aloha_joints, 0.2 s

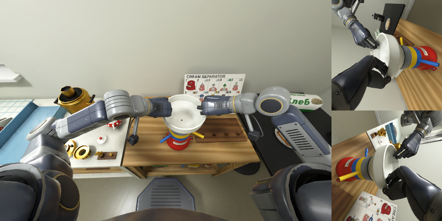R joints 78 67 -74 124 90 -68 -64, 418 -179 309, 57 1 -82, -3 100 0, 0, tips 13 39 124, 22 51 125, 2 52 126, -10 43 56, -22 42 51. L joints 39 67 -76 126 54 -71 -20, 413 16 306, 58 2 -82, -3 100 0, 0, tips 15 -41 124, 24 -54 125, 6 -54 125, -10 -43 56, -22 -42 51. Torso joints 598. Base. Head 0 52. Camera 108 -1 712, 61 0 -79, 0 -100 0
[0.681, 1.169, -1.320, 2.205, 0.947, -1.246, -0.354, 0.00, 0.015, -0.041, 0.124, 0.024, -0.054, 0.125, 0.006, -0.054, 0.125, -0.010, -0.043, 0.056, -0.022, -0.042, 0.051, 1.359, 1.168, -1.290, 2.157, 1.570, -1.184, -1.108, 0.00, 0.013, 0.039, 0.124, 0.022, 0.051, 0.125, 0.002, 0.052, 0.126, -0.010, 0.043, 0.056, -0.022, 0.042, 0.051, 0.598, 0.000, 0.000, 0.000, -0.001, 0.909]

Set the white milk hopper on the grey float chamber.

[0.687, 1.156, -1.337, 2.203, 0.931, -1.240, -0.359, 0.00, 0.018, -0.061, 0.115, 0.021, -0.043, 0.121, 0.006, -0.043, 0.120, -0.010, -0.043, 0.056, -0.021, -0.042, 0.051, 1.366, 1.152, -1.305, 2.156, 1.554, -1.177, -1.118, 0.00, 0.016, 0.059, 0.116, 0.021, 0.041, 0.120, 0.005, 0.039, 0.119, -0.010, 0.043, 0.056, -0.021, 0.041, 0.052, 0.598, 0.000, 0.000, 0.000, 0.002, 0.908]
